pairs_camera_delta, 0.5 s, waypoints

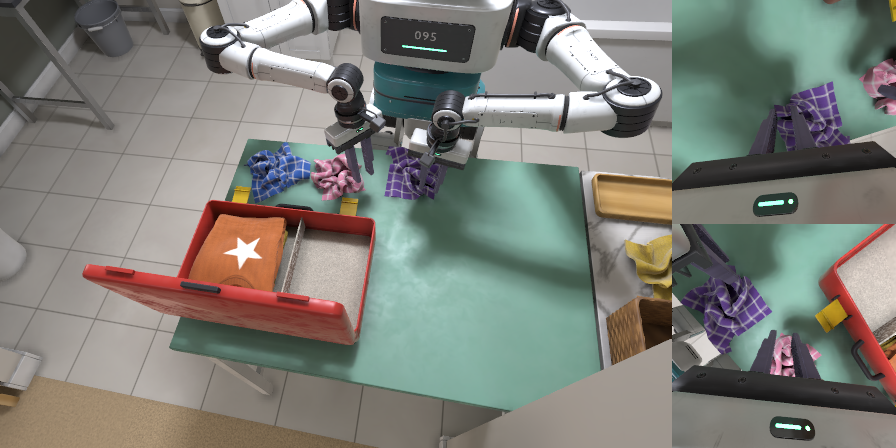R 68 -128 1056, 19 61 77, -82 52 -22, 28. L 236 -98 1063, 4 49 87, -93 -30 22, 26. Base. Camera 932, -9 -50 -86

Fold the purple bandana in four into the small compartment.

R: position x=+0 y=+0 z=+0 | L: position x=+2 y=+2 z=-1 rotation rx=+1.7 ry=+17.1 rz=+27.0 | base forward=+0 left=+0 turn_left=+0.0
